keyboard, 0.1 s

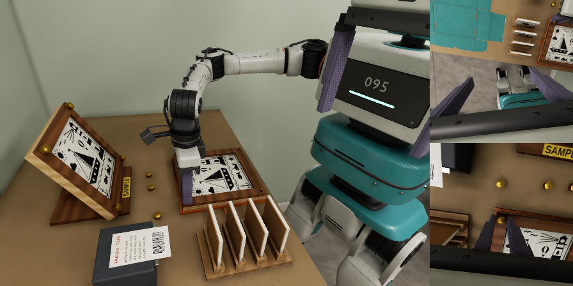R -54 476 493, 0 100 0, -24 0 97, 27. L 220 154 314, 0 100 0, -52 0 86, 128. Base. Camera 1391, 2 53 85, 100 -5 0

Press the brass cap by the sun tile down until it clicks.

R> r1
